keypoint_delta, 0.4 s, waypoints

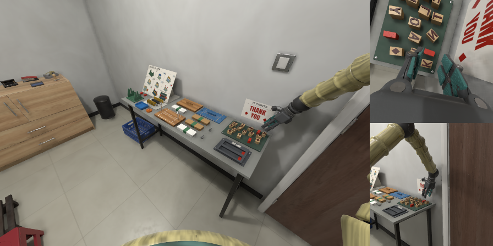R 549 555 684, -32 90 29, 66 0 75, 45. Base. Camera 640, 0 61 79, 100 0 0

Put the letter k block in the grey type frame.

R499522500504500504498500497 B500500500
